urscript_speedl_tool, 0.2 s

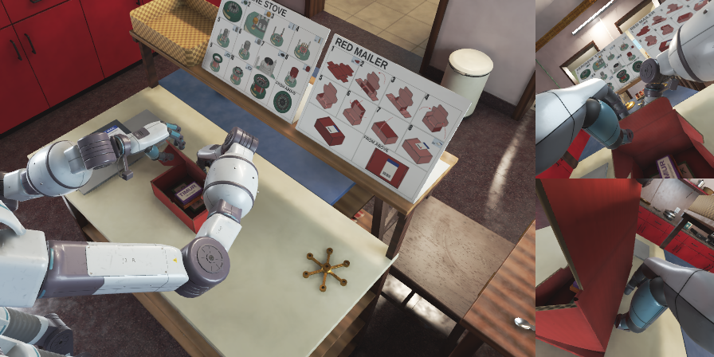R -193 1231 1052, -7 100 -6, -69 -1 72, 31, tips 21 22 153, 22 93 155, 9 55 93. L -285 1043 1003, 35 87 35, -62 50 -61, 23, tips 22 -36 153, 30 -79 154, 6 -79 154. Base. Camera 1302, 0 76 65, 100 0 0

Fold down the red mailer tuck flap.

speedl(in_tool([0.000, 0.000, 0.000, 0.00, 0.00, 0.00]), a=5) # right
rq_move(189) # right
set_thumb([0.008, 0.006, -0.001]) # right
set_index([0.000, 0.000, 0.000]) # right
set_middle([0.000, 0.000, 0.000]) # right
speedl(in_tool([0.001, 0.040, 0.020, 0.54, -0.02, 0.01]), a=5) # left
rq_move(224) # left
set_thumb([0.000, -0.003, 0.000]) # left
set_index([0.000, 0.008, 0.000]) # left
set_middle([0.000, 0.008, 0.000]) # left
set_base([0.000, 0.000, 0.00])
